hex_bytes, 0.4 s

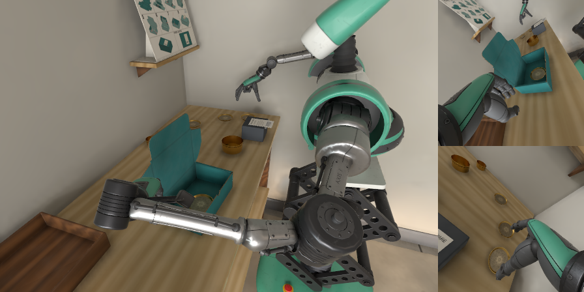R 152 493 1288, -1 100 -1, -98 -1 19, 96, tips 15 -12 123, 24 105 124, 6 107 125, -10 40 66, -22 39 59. L -155 439 420, -2 98 21, 7 21 -98, 26, tips 15 -26 124, 21 -68 126, 4 -67 125, -12 -68 121, -27 -69 109. Base. Camera 628, -1 52 85, 100 1 0

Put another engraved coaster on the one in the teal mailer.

666806A727EF7F2856000800800800800800800800800800800800800800800800800800800800800800BA2800800800800800800800800800800800800800800800800800800
